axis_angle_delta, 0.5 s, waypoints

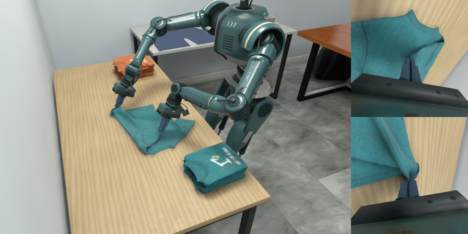R 646 -141 818, 49 9 -87, 85 17 50, 3. L 490 143 825, 46 9 -88, 86 19 47, 2. Base. Camera 792 1142 1619, -29 -77 -57, -94 35 0

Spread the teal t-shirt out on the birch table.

right position: -0.6 -0.1 -0.6; rotation: -0.25 -0.67 0.70 0.7; gripper: 0.1
left position: -0.7 -0.2 -1.3; rotation: 0.26 0.15 -0.95 2.6; gripper: 0.0
base: 0.0 0.0 0.0
